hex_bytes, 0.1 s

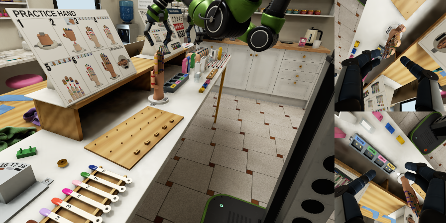R 148 162 1142, 1 100 -1, 43 -1 -91, 60, tips 0 -39 138, 12 38 138, -12 38 138. L -33 138 941, 7 99 14, -98 9 -16, 44, tips 0 31 145, 12 -30 147, -12 -29 147. Base. Camera 433, 2 46 89, 100 -4 0

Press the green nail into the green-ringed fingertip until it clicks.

80080080080080080086E8008008008008008008008008008168028087E885C970A50800800800800800800800800800800800800
